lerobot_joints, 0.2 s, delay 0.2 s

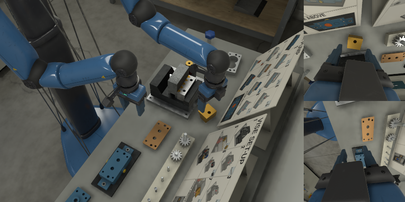R joints -29 6 108 0 -114 -70, 413 -33 171, 0 0 -100, 99 15 0, 52. L joints -3 25 66 0 -92 -10, 584 192 91, -1 0 -100, -23 -97 0, 74. Torso joints 844. Base. Camera 838 -377 973, -40 41 -82, 77 63 -6
{"right_j1.pos": -28.7, "right_j2.pos": 5.6, "right_j3.pos": 108.1, "right_j4.pos": 0.2, "right_j5.pos": -113.5, "right_j6.pos": -69.7, "right_grip.pos": 55, "left_j1.pos": -2.8, "left_j2.pos": 25.1, "left_j3.pos": 66.2, "left_j4.pos": -0.1, "left_j5.pos": -91.6, "left_j6.pos": -10.3, "left_grip.pos": 79, "t1.pos": 844.1, "forward.pos": 0.0, "left.pos": 0.0, "turn_left.pos": 0.0}

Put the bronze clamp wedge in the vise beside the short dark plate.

{"right_j1.pos": -28.7, "right_j2.pos": 5.7, "right_j3.pos": 108.0, "right_j4.pos": 0.2, "right_j5.pos": -113.5, "right_j6.pos": -69.7, "right_grip.pos": 55, "left_j1.pos": -2.7, "left_j2.pos": 26.0, "left_j3.pos": 60.4, "left_j4.pos": 0.2, "left_j5.pos": -86.3, "left_j6.pos": -9.4, "left_grip.pos": 79, "t1.pos": 844.2, "forward.pos": 0.1, "left.pos": -0.2, "turn_left.pos": 0.0}
